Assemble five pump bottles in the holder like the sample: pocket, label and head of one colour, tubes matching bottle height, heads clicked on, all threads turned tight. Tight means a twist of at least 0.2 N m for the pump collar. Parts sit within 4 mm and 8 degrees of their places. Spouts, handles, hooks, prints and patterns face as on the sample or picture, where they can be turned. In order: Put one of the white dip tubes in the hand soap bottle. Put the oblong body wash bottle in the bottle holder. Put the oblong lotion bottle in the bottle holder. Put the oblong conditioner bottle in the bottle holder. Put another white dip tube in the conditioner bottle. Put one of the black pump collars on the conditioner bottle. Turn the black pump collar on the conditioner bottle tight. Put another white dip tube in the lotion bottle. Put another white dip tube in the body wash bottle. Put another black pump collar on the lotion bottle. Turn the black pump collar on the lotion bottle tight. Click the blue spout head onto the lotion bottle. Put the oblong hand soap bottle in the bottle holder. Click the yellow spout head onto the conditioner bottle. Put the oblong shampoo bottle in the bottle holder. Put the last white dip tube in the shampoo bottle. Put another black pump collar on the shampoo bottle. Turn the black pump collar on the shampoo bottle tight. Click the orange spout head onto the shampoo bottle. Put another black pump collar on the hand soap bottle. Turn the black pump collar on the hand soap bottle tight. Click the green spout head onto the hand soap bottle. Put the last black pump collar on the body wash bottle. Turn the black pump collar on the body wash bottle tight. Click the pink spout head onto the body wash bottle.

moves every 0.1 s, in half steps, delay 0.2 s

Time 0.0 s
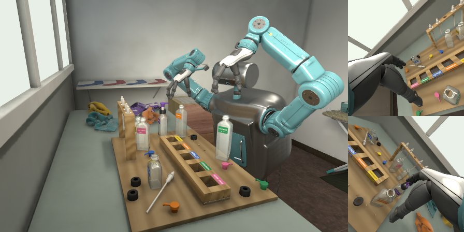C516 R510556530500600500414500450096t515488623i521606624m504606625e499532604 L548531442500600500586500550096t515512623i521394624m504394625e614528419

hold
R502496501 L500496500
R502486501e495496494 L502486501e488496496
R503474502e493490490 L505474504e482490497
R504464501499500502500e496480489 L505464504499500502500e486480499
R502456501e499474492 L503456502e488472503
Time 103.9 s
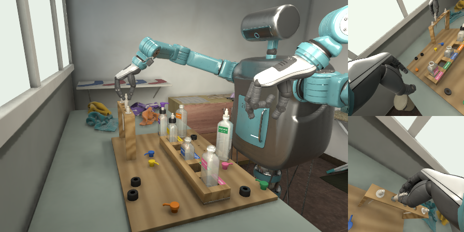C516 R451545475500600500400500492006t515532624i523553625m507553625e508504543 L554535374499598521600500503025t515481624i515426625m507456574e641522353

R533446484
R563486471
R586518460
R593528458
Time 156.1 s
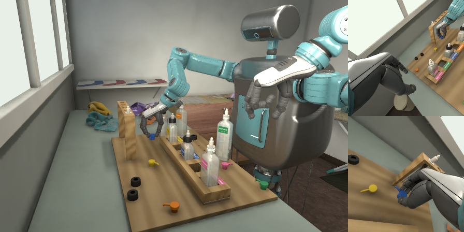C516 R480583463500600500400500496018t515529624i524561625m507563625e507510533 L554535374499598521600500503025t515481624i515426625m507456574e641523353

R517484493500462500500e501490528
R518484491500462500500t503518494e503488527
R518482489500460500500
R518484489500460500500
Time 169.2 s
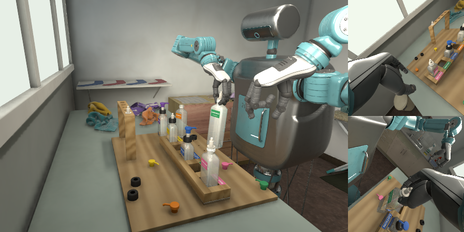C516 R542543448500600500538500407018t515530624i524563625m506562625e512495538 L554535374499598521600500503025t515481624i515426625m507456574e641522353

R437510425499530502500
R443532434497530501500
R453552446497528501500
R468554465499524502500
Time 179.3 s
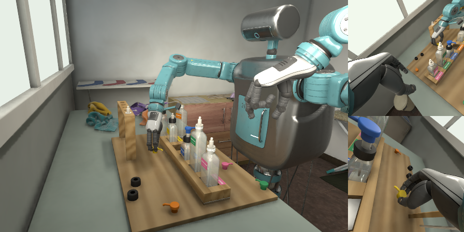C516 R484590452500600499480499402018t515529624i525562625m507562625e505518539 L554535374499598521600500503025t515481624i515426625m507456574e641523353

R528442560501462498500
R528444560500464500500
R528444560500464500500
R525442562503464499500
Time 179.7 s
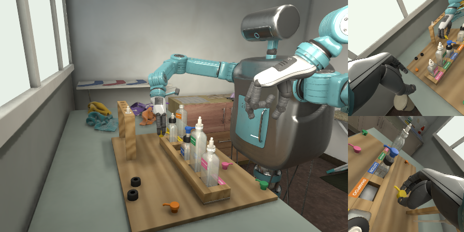C516 R489578464500600499507499400018t515529624i525562625m507562625e507517554 L554535374499598521600500503025t515481624i515426625m507456574e641522353

R525442562503464499500e515488541
R526442560501464498500e515482535
R526444558501464498500e515484531
R525448555501466498500
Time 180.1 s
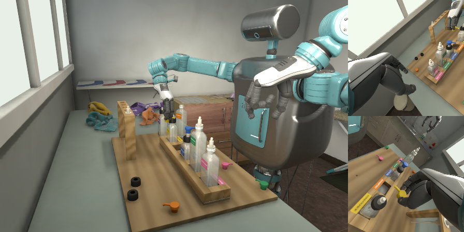C516 R495566477499600500532500405018t515529624i525562625m507562625e510516564 L554535374499598521600500503025t515481624i515426625m507456574e641522353

R519460543501474498500
R512474527503484499500
R504488512502492501500
hold
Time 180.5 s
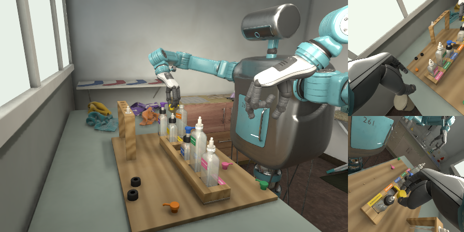C516 R500556487500600499551499414018t515529624i525562625m507562625e513513571 L554535374499598521600500503025t515481624i515426625m507456574e641522353

hold
R500500500501500498500
hold
R500508500
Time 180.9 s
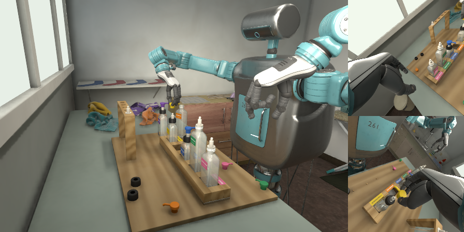C516 R500555488500600500553500415018t515529624i525562625m507562625e513513571 L554535374499598521600500503025t515481624i515426625m507456574e641522353

R500520500500502500500
R502526501500504500500t503517495i498491497m499491496
R502524501
R502518501
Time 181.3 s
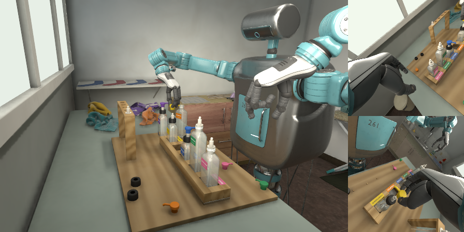C516 R500558488500600500553500415018t515529624i525562625m507562625e513514571 L554535374499598521600500503025t515481624i515426625m507456574e641522353

hold
hold
hold
R498504499
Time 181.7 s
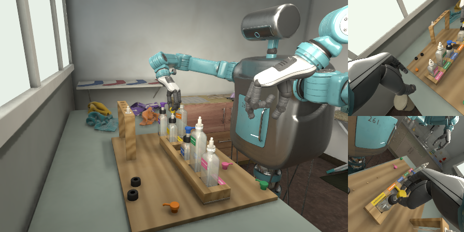C516 R500561488500600500552500414018t516529624i524562625m506561625e513516572 L554535374499598521600500503025t515481624i515426625m507456574e641522353

R498508499
R498510499
R500510500
R500512500
R500514500
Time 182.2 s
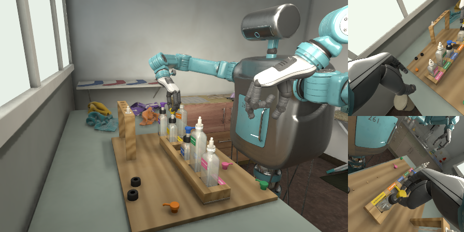C516 R500562488500600500552500414018t516529624i524562625m506561625e513516572 L554535374499598521600500503025t515481624i515426625m507456574e641522353

hold
hold
hold
R499514502t501525491i497487496m500489495
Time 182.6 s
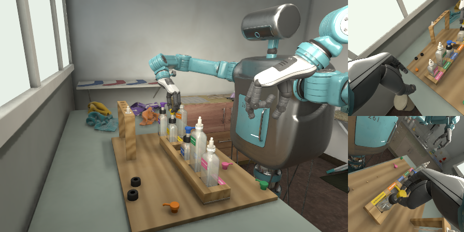C516 R500563488500600500552500414018t516529624i524562625m506561625e513517572 L554535374499598521600500503025t515481624i515426625m507456574e641522353

R499518502t502528489i497486495m500488494
R499522502m500487494
R499526502
R499528502t502528490i498485495
R499530502503500499500i498486495
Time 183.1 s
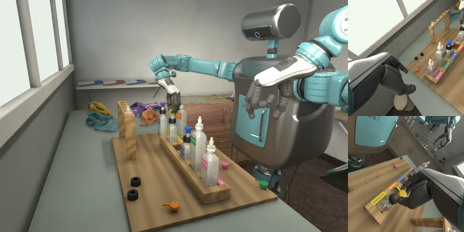C516 R500564488500600499552499414018t516529624i524562625m507561624e513517572 L554535374499598521600500503025t515481624i515426625m507456574e641522353

hold
hold
R499510502
R499502502
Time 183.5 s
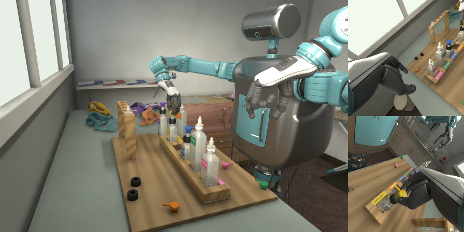C516 R500565488500600500552500414017t516529624i525561625m507561624e513518572 L554535374499598521600500503025t515481624i515426625m507456574e641522353

R499496502e502488501
R499494502e502488501
R500494500e500498500
hold
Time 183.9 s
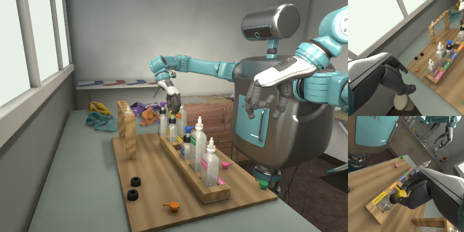C516 R500565488500600500552500414017t516529624i525562625m507561624e513517572 L554535374499598521600500503025t515481624i515426625m507456574e641522353

hold
hold
hold
Rt501515496i498493498m499493497
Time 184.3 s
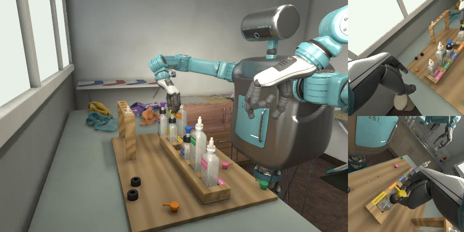C516 R500564488500600500552500414017t516529624i525562625m507561625e513517572 L554535374499598521600500503025t515481624i515426625m507456574e641522353

Rt500499500i500499500m500499500
Ri500501500m500501500
Rt500499500i500502500m500502500
Rt500499500i500502500m500502500
Rt500498500i500503500m500503500
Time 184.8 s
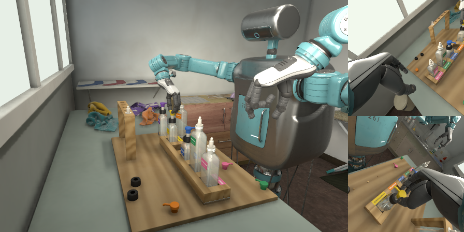C516 R500564488500600500552500414021t516527624i525562625m507562625e513517572 L554535374499598521600500503025t515481624i515426625m507456574e641522353

Rt500492500i500509500m500510500
Rt500493500i499509500m500511500
Rt500496500m500507500
Ri499502500
hold
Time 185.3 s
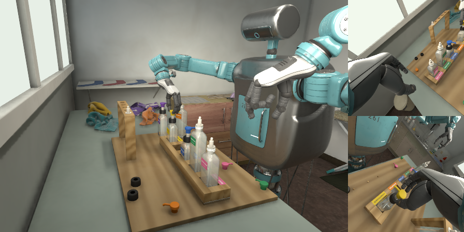C516 R500564488500600500552500414035t516521624i525571625m507571625e513517572 L554535374499598521600500503025t515481624i515426625m507456574e641522353

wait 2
R500498500
R500492500t499500500m499500500
R500480500
R502462507
R505440517500498500500
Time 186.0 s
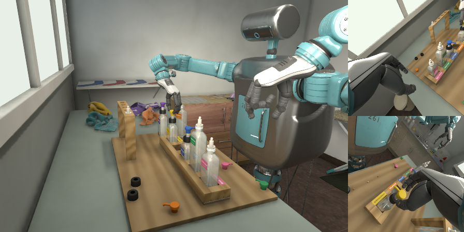C516 R500563488501600500552500414038t516520624i524573625m507573625e513516572 L554535374499598521600500503025t515481624i515426625m507456574e641522353

R513446541500496500500e519478532
R524474572500496500500
R532502596500496500500
R535514601500496500500
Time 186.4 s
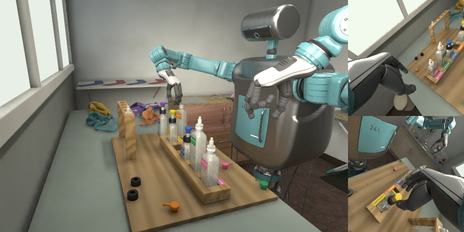C516 R501553492500600500553500415038t515520624i524573625m506573625e515513574 L554535374499598521600500503025t515481624i515426625m507456574e641522353

R534518597500496500500
R532520591501496498500
R524518576501496498500
R517512555
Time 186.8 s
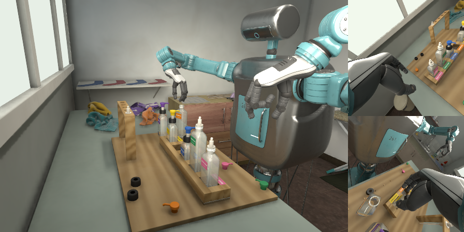C516 R508555512500600500555500416038t515520624i524573625m506573625e526517591 L554535374499598521600500503025t515481624i515426625m507456574e641522353

R509506529
R504502512
hold
R500500500500498500500
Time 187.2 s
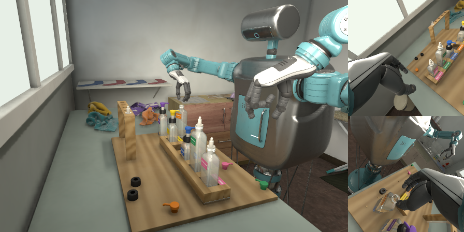C516 R512557524500600499556499417038t515520624i524573625m506573625e535521599 L554535374499598521600500503025t515481624i515426625m507456574e641522353

hold
hold
R496514499
R494528498
